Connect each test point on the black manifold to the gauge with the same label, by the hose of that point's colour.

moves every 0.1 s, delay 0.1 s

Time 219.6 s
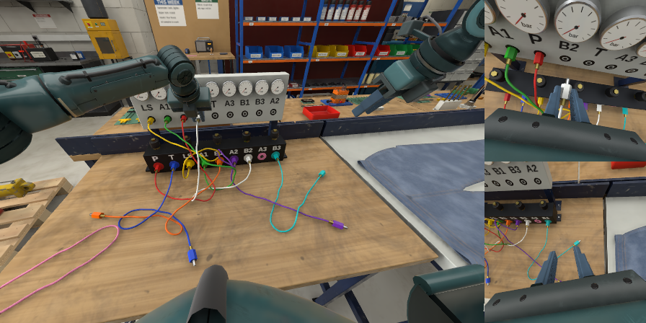C540 R572544348479584550592499540032e625535270 L458566382494581558599500511018e412529294

L498516519
L499510511500500500500
L500504504
hold
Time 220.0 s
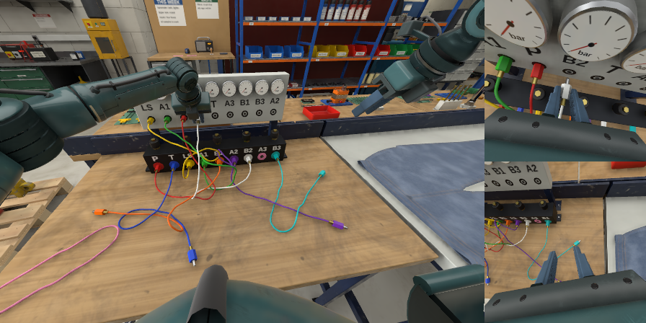C540 R572544348479584550592499540032e625535270 L456572390492582557599500515018e417533297

hold
hold
hold
L500500502
L500501504501499500500
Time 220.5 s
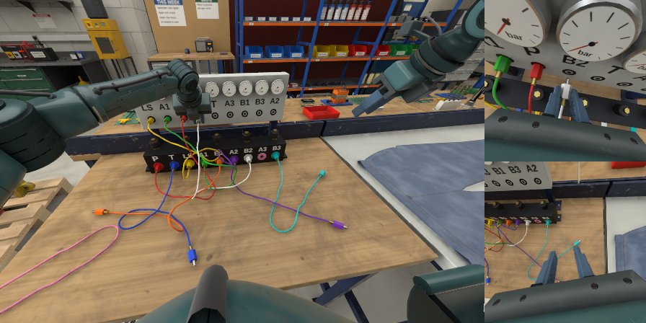C540 R572544348479584550592499540032e625535270 L456572391492582557599500515018e418533297

L500501507
L499501509
L499500509
L499500510
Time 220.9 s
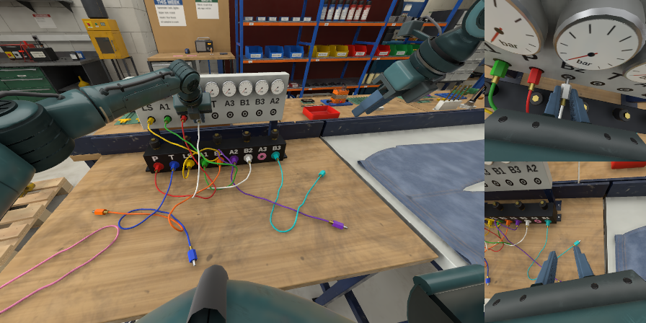C540 R572544348479584550592499540032e625535270 L456573394491581558599500515018e421534298

L498500511501499500500
L498500512
L498501514502500501500
L497502517504501501500
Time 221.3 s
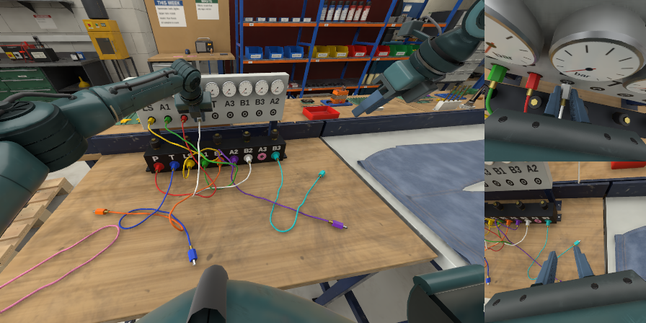C539 R572544348479584550592499540032e625536270 L456573396491582557599500516018e424534300

L497502517
L498503516
L497503516505500500500
hold
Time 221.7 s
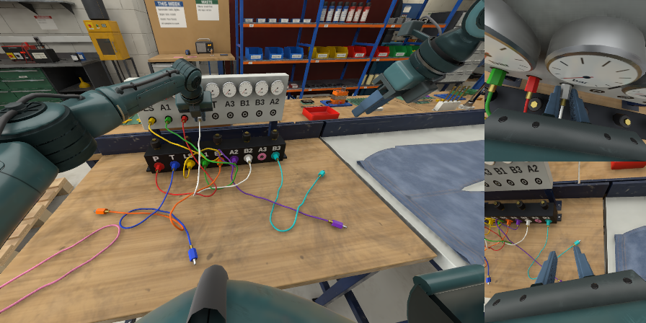C539 R572544348479584550592499540032e625536271 L456573398490582556599501516018e427535301

L497503516
hold
L498503516
L498502512504500500500
L499502507503500500500
L500501501
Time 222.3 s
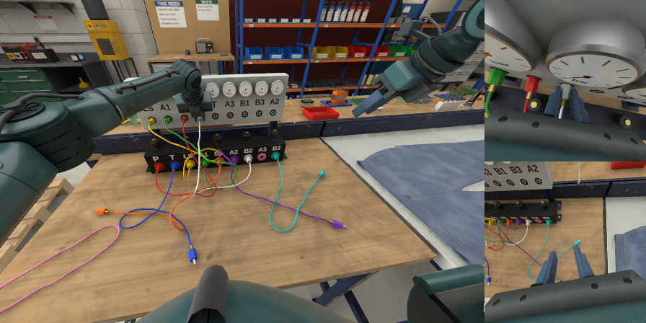C539 R572544348479584550592499540032e625536271 L455573398490582557599501516018e426535301

L501500497502500500500
L501500497
L501500497
hold
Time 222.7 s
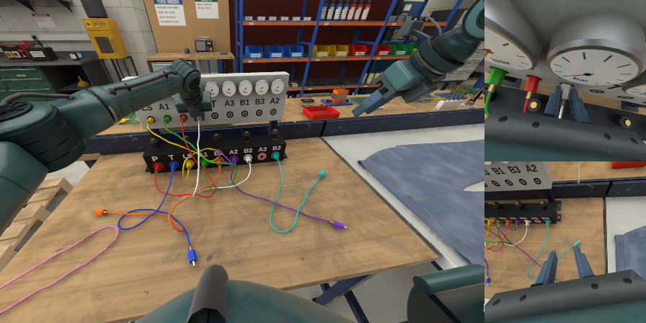C540 R572544348479584550592499540032e625535269 L455573396490581558599500516018e424534299

hold
L501500496499500500514
hold
hold
hold
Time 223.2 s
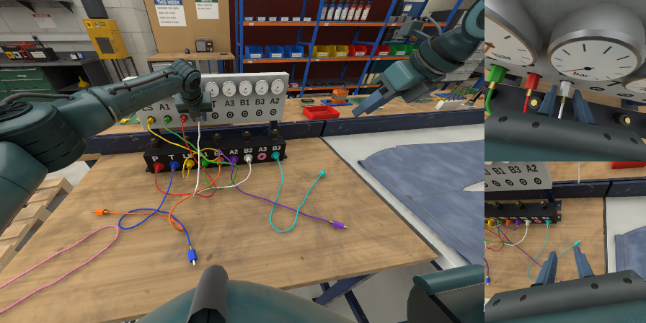C540 R572544348479584550592499540032e625535270 L456572396490581558599500516032e423534299

hold
hold
L501494496
L502489490500500499500e490489495
L503483478e480486492
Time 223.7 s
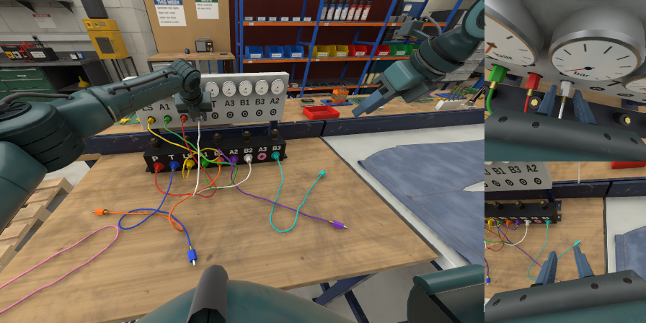C540 R572544348479584550592499540032e625535270 L456572395490581557599500516032e423534299

L504482466e473486489
L506486456e469488486
L506493452e471489486
L505498460
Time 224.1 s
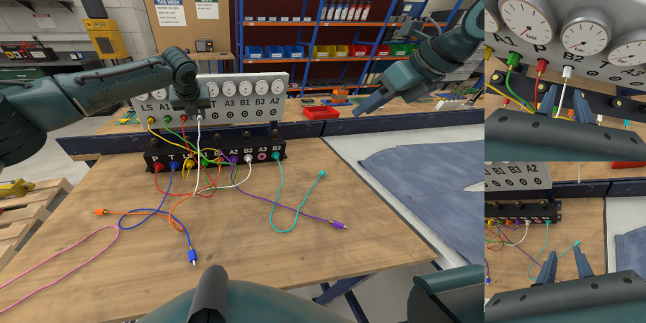C540 R572544348479584550592499540032e625535270 L458565380491581558599499516032e410527293

L504500472
L503501486
L501501495
hold
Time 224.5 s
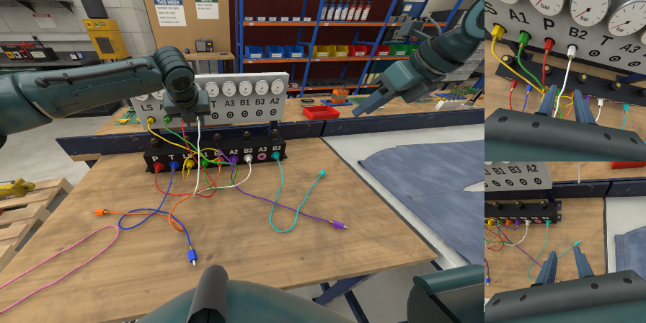C540 R572544348479584550592499540032e625535270 L459564370491581558599499516032e406527291

hold
hold
B500497500
B499493500
B499488500
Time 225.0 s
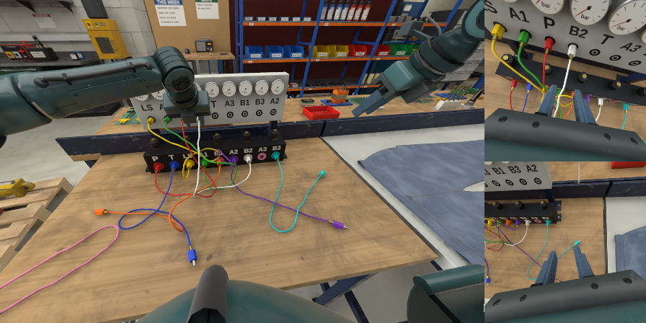C540 R572544348479584550592499540032e625535270 L459565370491581558599499516032e406527291

B500483500
B500478500
B500474500
B500470499
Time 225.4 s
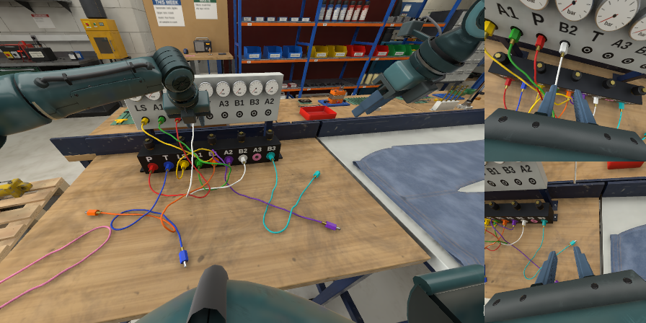C540 R572544348479584550592499540032e625535269 L459565370491581558599499516032e406527291

B500467499
B499464500
B499463500
B500462500
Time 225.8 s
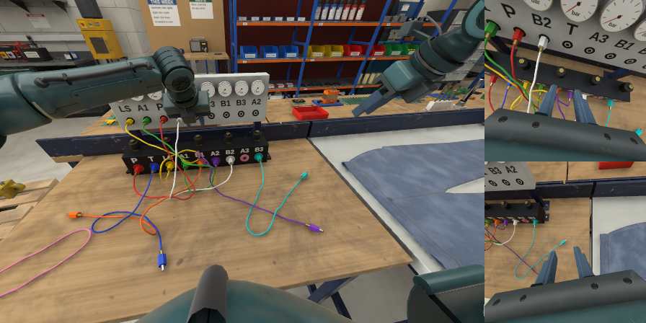C540 R572544348479584550592499540032e625535269 L459565370491581558599500516032e406527291

B500462500
B500462500
B499463499
B499465499
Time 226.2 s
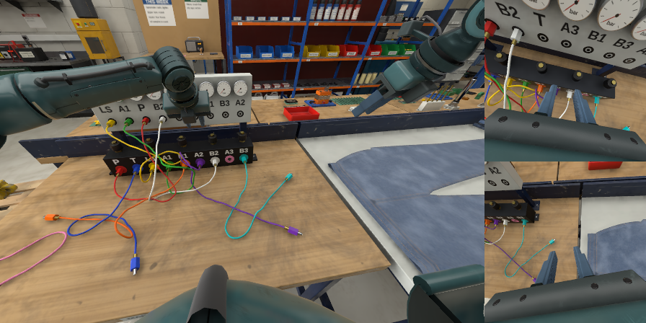C540 R572544348479584550592499540032e625535269 L459565370491581558599500516032e406527291

B500467500
B500470500
B500474500
B500478500
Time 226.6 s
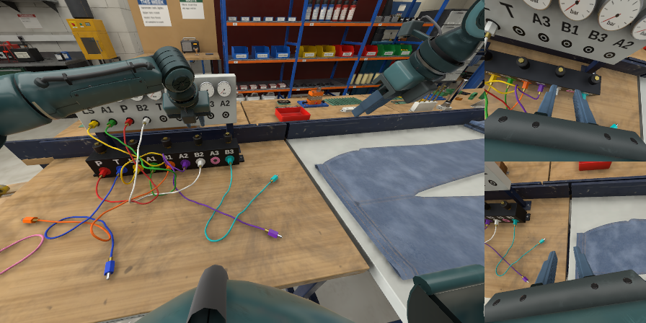C540 R572544348479584550592499540032e625535270 L459565370491581558599500516032e406527291

B500483500
B500488500
B500493500
hold
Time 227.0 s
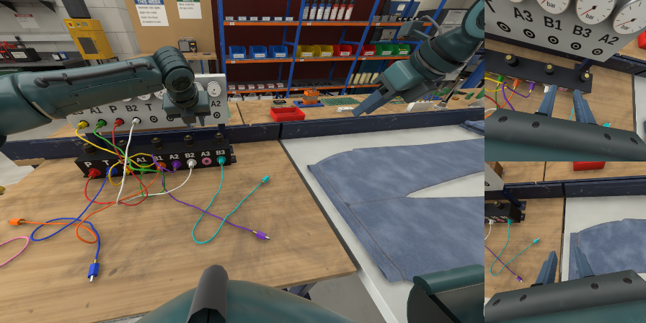C540 R572545348479584550592499540032e625535270 L459565370491581558599500516032e406527291

hold
hold
hold
hold
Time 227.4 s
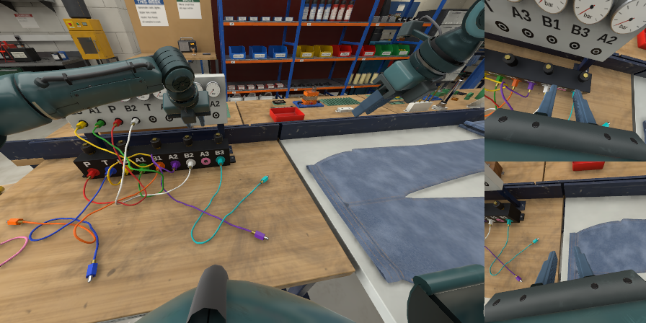C540 R572544348479584550592499540032e625535270 L459565370491581558599500516032e406527291

L491502497500497500494
L480504494500494500500
L463508489500490500500
L450510484500486500500
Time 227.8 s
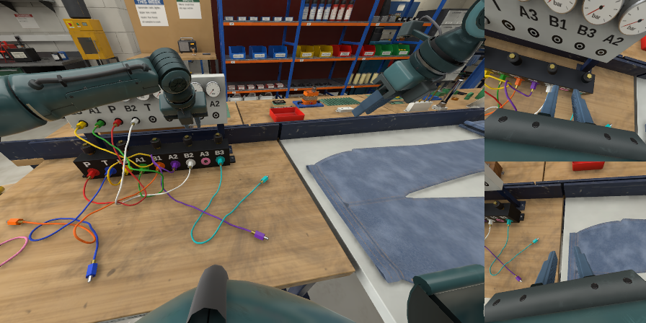C540 R572544348479584550592499540032e625535270 L455565369488581557598500520026e403527290

L440512481500484500500e466504477
L437512479500483500500e466504474
L437512478500482500500e469504473
L437513477499482500500
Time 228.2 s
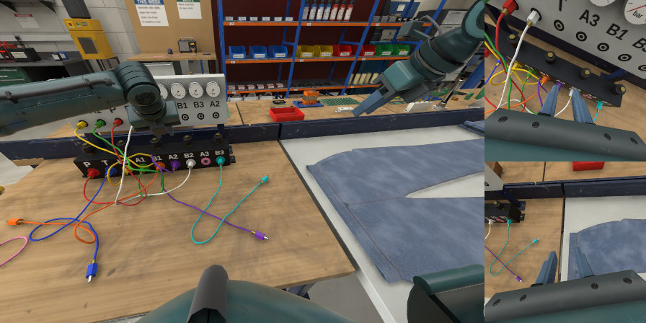C540 R572545348479584550592499540032e625536270 L429571360475581553590500544026e386530278

L437513477499482500500
L438513476500482500500
L439513475500481500500e478508471
L438513475500481500500e480507470
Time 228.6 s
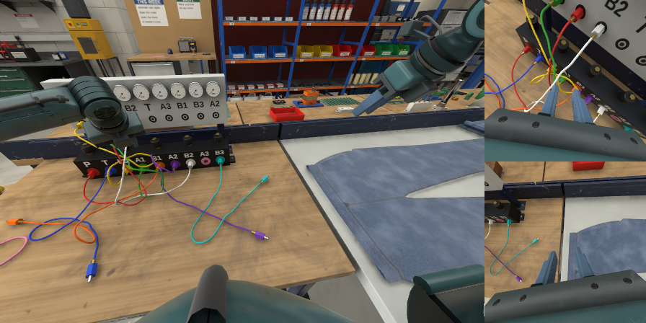C540 R572544348479584550592499540032e625535270 L406575351463581546578500563026e378533269

L439513474500482500500e483507471
L439513473500482500500e484509470
L440513473500482500500e486507470
L439513473500481500500
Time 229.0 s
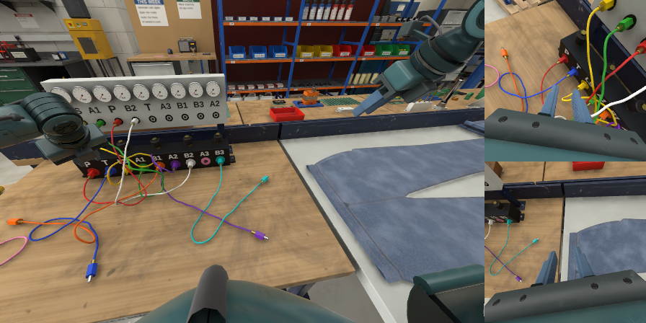C540 R572544348479584550592499540032e625535270 L377581339452581533555499583026e368537252

L440514472500481500500
L441515471499482500500
L442517472499482500500
L444520472500482500500
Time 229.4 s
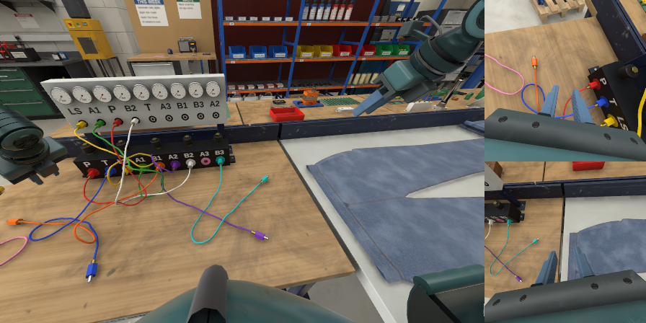C540 R572544348479584550592499540032e625535270 L355587328445581520535500594026e365540244

L449527474500483501500
L456532477500485501500
L468535483500489500500
L480532489500493500500e499504500
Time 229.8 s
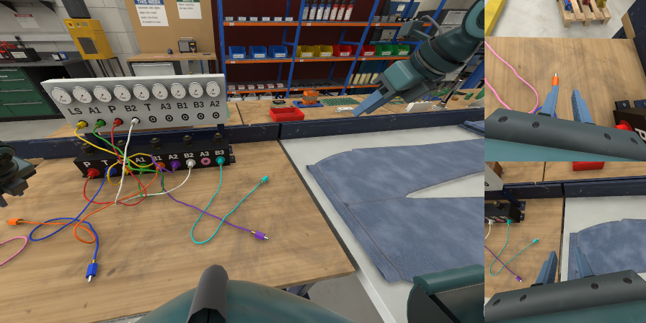C540 R572544348479584550592499540032e625535270 L332599316441581505509500600026e364545239

L491523495e499502502
L497513499e500500502
L500506500
hold
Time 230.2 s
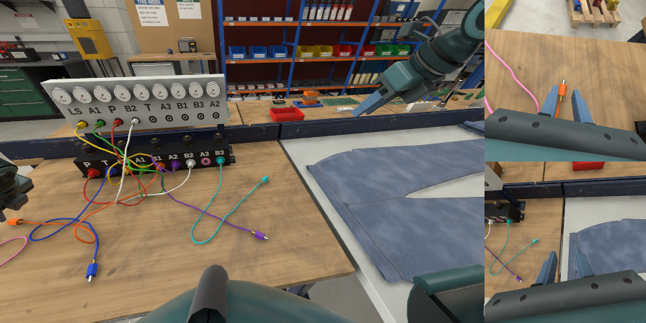C540 R572545348479584550592499540032e625536269 L328608314441581502505500600026e364545240

L501501500
hold
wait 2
L497504499500499500500
L494510498
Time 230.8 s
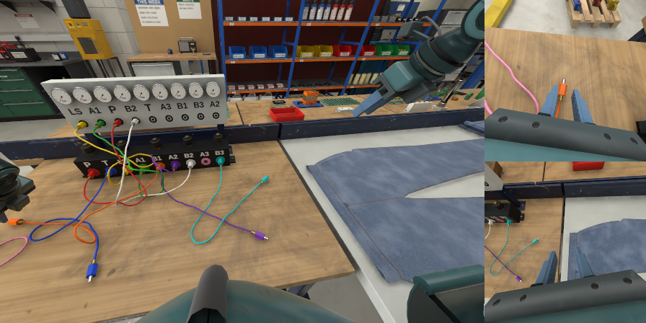C540 R572545348479584550592499540032e625536269 L328608314441581503505500600026e364545240

L494517498501499499500
L496520498501499499500
L498518499
L500512500
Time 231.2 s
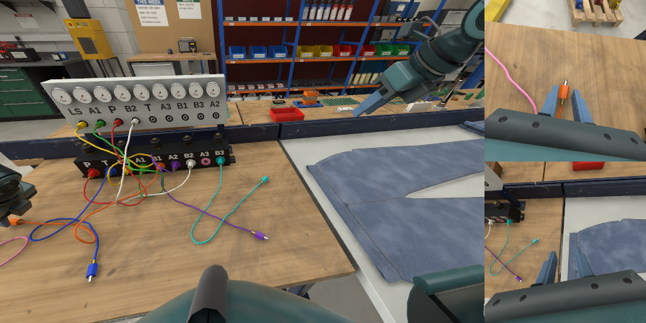C540 R572545348479584550592499540032e625536270 L326614313442581502503499600026e364547240

hold
L500501500
hold
L500502500500500500474
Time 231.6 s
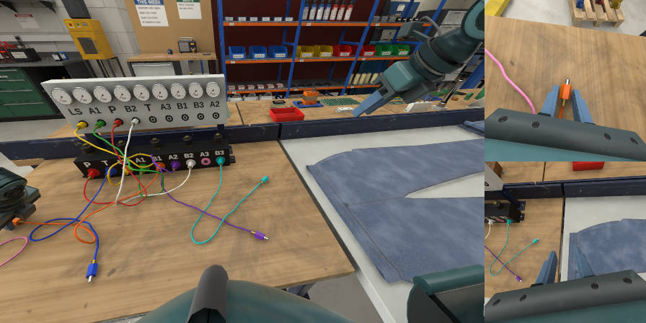C540 R572545348479584550592499540032e625536270 L326617313441581502503499600026e364548241

hold
hold
hold
hold
hold
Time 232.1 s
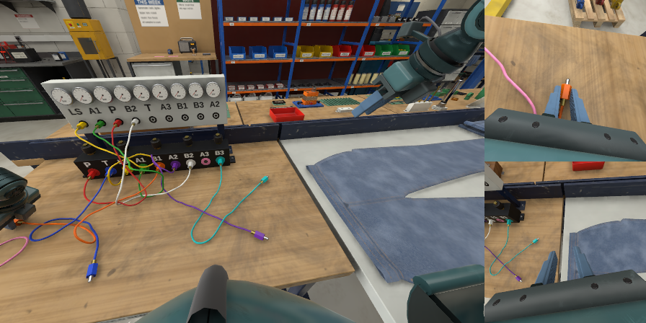C540 R572545348479584550592499540032e625536270 L326617313441581502503500600018e364548241

L500496501
L499490501
L495481501500501500500
L488476501500503500500
L474478502500506500500
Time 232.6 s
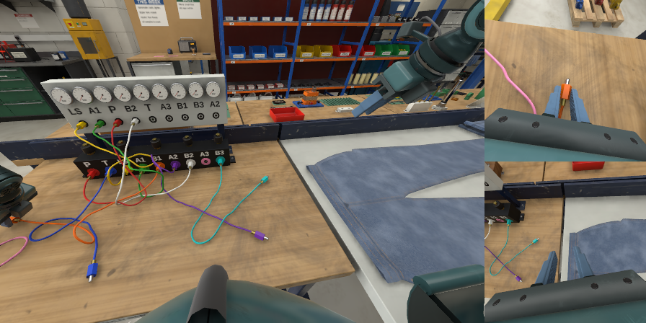C540 R572545348479584550592499540032e625536269 L325612313442581503504500600018e364546239

L461483504500508501500
L453487506500510501500
L453488508500512501500
L467483510500513501500
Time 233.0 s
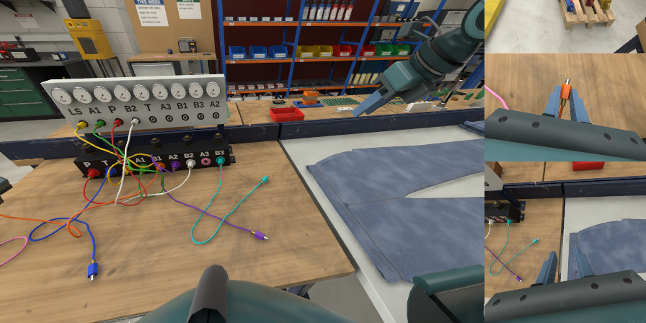C540 R572545348479584550592499540032e625536269 L309605315443581510516500599018e364546240

L488477513500512501500
Re500500499 L516471517500512500500e499490497
L537468521500512500500e499489494
L550470523500512500500e499492496
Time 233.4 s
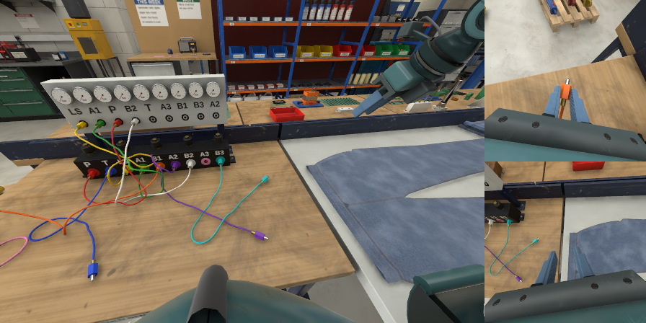C540 R572545348479584550592499540032e625535269 L306597320445581519532500595018e364544240

L555473525500513500500e500494500
L557476526500513500500e501494504
L558477526500513500500e503491508
L558479525500513500500
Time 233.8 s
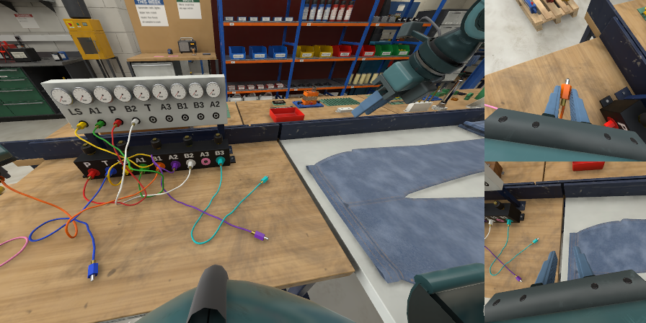C540 R572545348479584550592499540032e625535269 L327586330449581529548500588018e364541240

L558481525500514500500
L560484526500514499500
L560488525500514499500
L561489526500514500500
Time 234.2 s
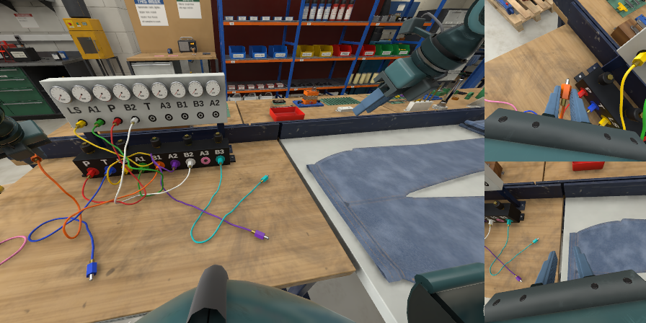C540 R572543348479584550592499540032e625535270 L352576341455581538564500576018e366537246

L561490526500514500500
L562490526500514500500e513489528
L562490525500514500500e515488529
L562490525500514500500e518490531
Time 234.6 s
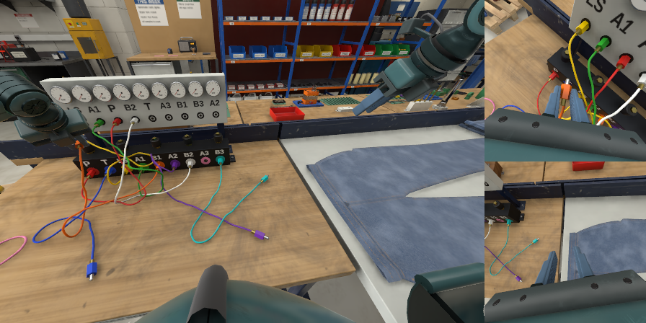C540 R572544348479584550592499540032e625535270 L377572352464581546579500562018e371534257

L562491525500514500500e520493531
L562491525500514500500e523492531
L561490524500514500500e525491530
L562489524500514500500e528492530
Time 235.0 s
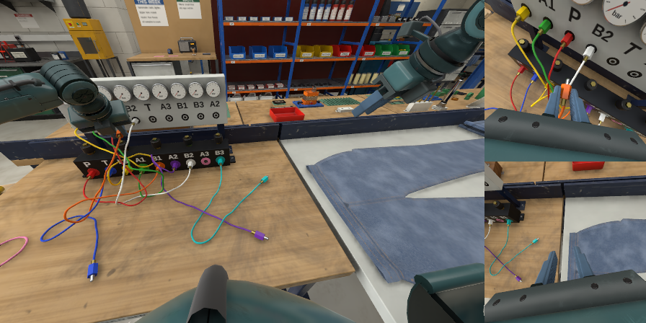C540 R572545348479584550592499540032e625535269 L403569363474581552589500545018e379531270

L562489524500514500500e531493530
L561491523500514500500e533495529
L557493524500513500500e534497527
L546500526500510499500e533500524
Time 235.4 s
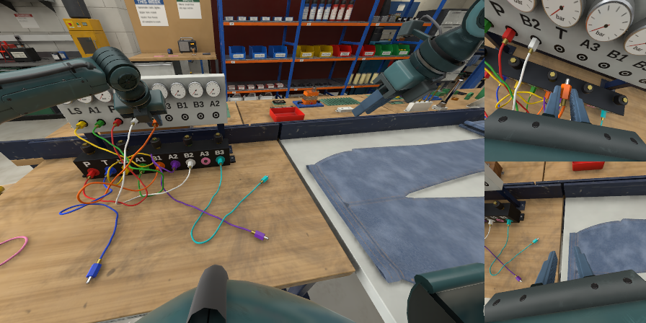C540 R572544348479584550592499540032e625535269 L429565373485581556597500526018e392527282

L530509528500506499500
L514517528
L503519526
L498516518
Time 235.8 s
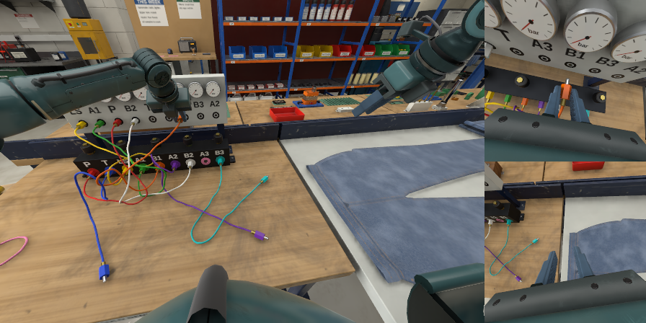C540 R572544348479584550592499540032e625535269 L443569385491582557599499516018e406531292

L498510511
hold
hold
hold
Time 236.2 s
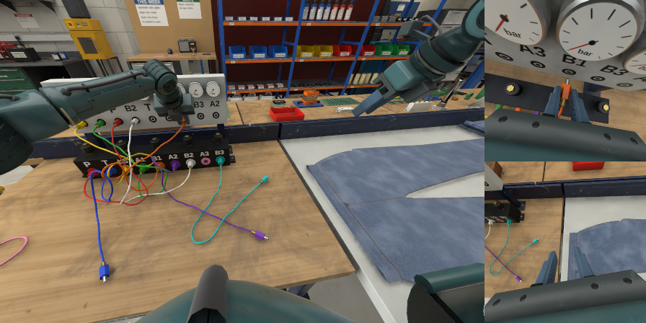C540 R572544348479584550592499540032e625535269 L442573389491582557599499516018e408533294

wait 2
L499500502
L498499505501500501500
L499499507
L499499508
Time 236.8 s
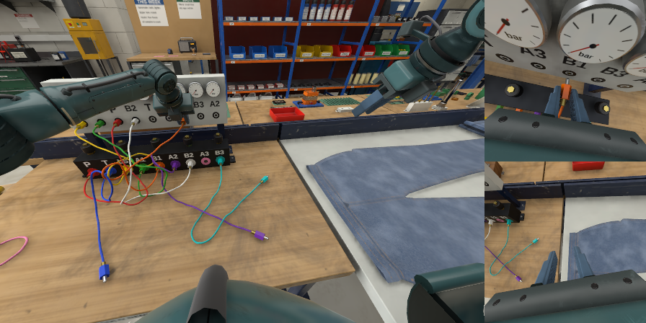C540 R572544348479584550592499540032e625535269 L442572390491581558599500516018e409533294

L498500509
L498500510
L498500511501500500500
L498500512
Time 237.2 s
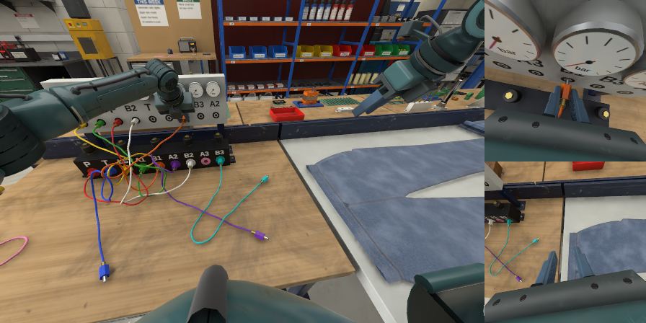C540 R572544348479584550592499540032e625535270 L442572394491582557599500516018e413533296

L497501514503500500500
L497502516
L497502518504500501500
L497502516
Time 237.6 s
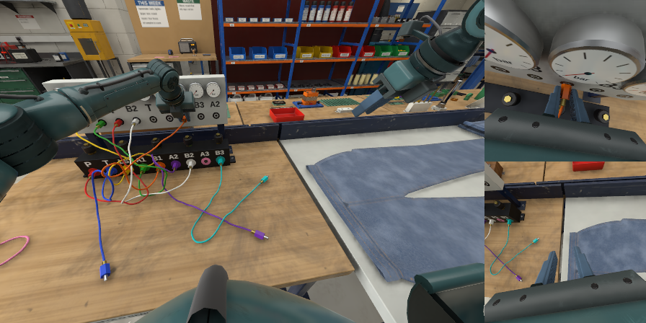C539 R572544348479584550592499540032e625535270 L441572396491581557599500516018e415534297

hold
hold
hold
hold
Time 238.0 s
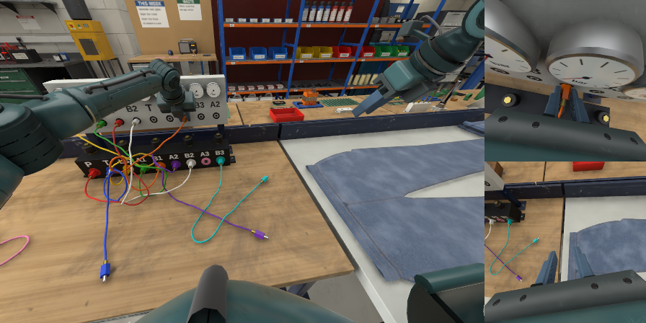C539 R572544348479584550592499540032e625535271 L441572397490582557599501516018e416534298

L497502511504500500500
L498501506503500500500
L499500502
L500500498501500500500
L500499497
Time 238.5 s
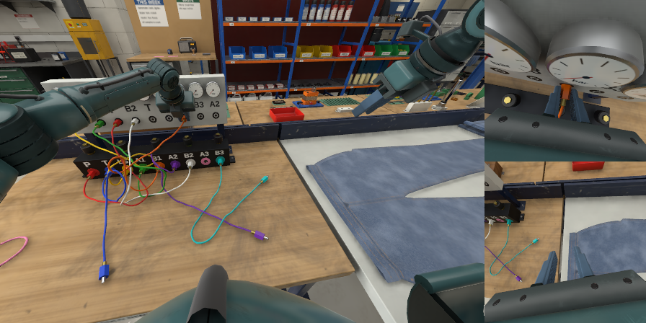C540 R572544348479584550592499540032e625535270 L441572395490581557599501516018e414534296

hold
hold
L500499497500500500514
hold
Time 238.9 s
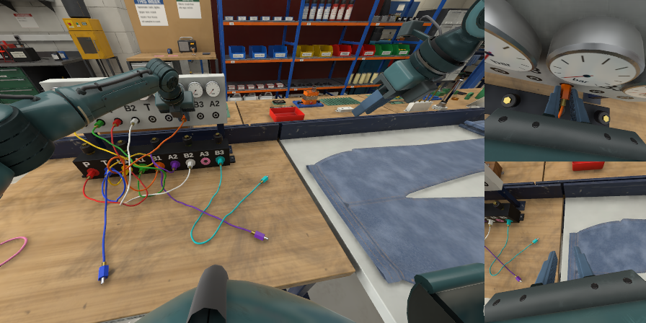C540 R572544348479584550592499540032e625535269 L441572395490581558599501516021e413534296

L500499498
hold
hold
hold
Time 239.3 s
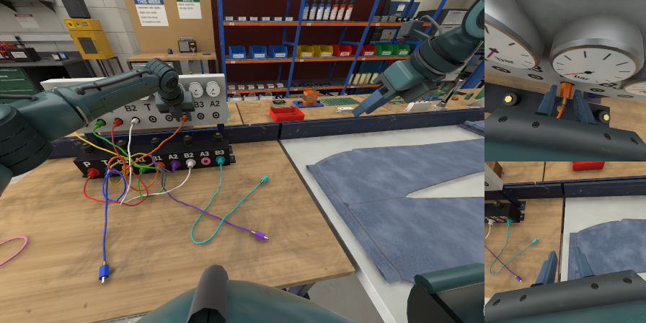C540 R572544348479584550592499540032e625535269 L441572395490581558599501516032e413534296

hold
L501495496500500499494e496494497
L501490491500501499500
L502484485500503500500
L503482480500507500500
